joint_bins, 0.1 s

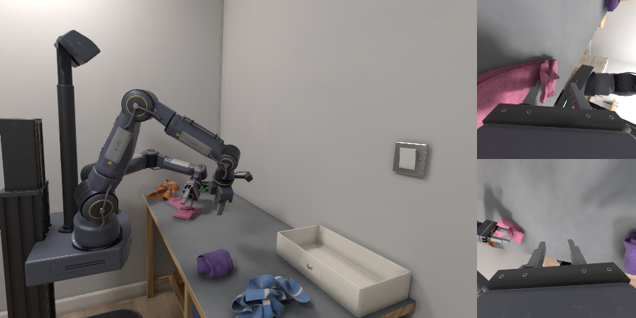R joints -13 23 -39 93 24 71 -27, 458 -268 910, 4 47 -88, -8 -88 -47, 44. L joints 36 72 64 83 -29 83 -6, 431 70 811, -53 -60 -60, -40 -45 80, 55. Torso joints 409. Base. Camera 87 -1167 1231, 44 89 -14, 90 -44 4

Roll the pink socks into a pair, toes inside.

128 128 128 128 128 128 128 101 128 127 129 121 130 135 125 127 128 128 128 128
